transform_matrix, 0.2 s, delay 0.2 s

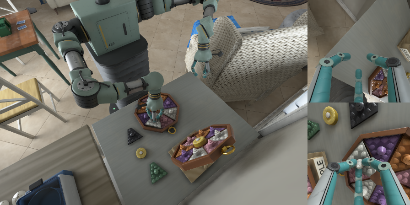R 511 -35 64, 28 -21 -94, -74 58 -35, 15, tips 0 -14 146, 14 9 146, -14 8 146. L 455 348 134, 36 -10 -93, 90 -24 38, 46, tips 0 31 146, 27 -16 147, -27 -16 147. Base. Camera 792 -199 763, -45 26 -85, 55 83 -3
right matrix: -0.615 -0.739 0.276 0.511 -0.789 0.578 -0.211 -0.035 -0.004 -0.347 -0.938 0.064; gripper: 0.015; thumb: 0.000 -0.014 0.146; index: 0.014 0.009 0.146; middle: -0.014 0.008 0.146
left matrix: 0.258 0.895 0.363 0.455 0.966 -0.239 -0.099 0.348 -0.001 0.376 -0.927 0.134; gripper: 0.046; thumb: 0.000 0.031 0.146; index: 0.027 -0.016 0.147; middle: -0.027 -0.016 0.147
base: 0.000 0.000 0.000

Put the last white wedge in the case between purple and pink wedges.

right matrix: -0.601 -0.748 0.282 0.511 -0.799 0.561 -0.215 -0.037 0.002 -0.354 -0.935 0.061; gripper: 0.001; thumb: 0.000 0.005 0.136; index: -0.007 -0.005 0.131; middle: 0.008 -0.005 0.132
left matrix: 0.258 0.895 0.363 0.455 0.966 -0.239 -0.099 0.348 -0.002 0.376 -0.927 0.134; index: 0.026 -0.016 0.147
